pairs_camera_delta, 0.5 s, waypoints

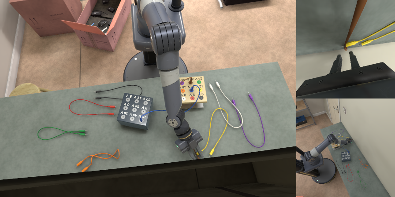R 226 268 877, 49 83 26, 83 -54 14, 26. Base. Camera 968, -8 -36 -93

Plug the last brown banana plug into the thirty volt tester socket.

position x=+16 y=+15 z=+20 rotation rx=+0.8 ry=+2.4 rz=+5.9 | base forward=+0 left=+0 turn_left=+0.0
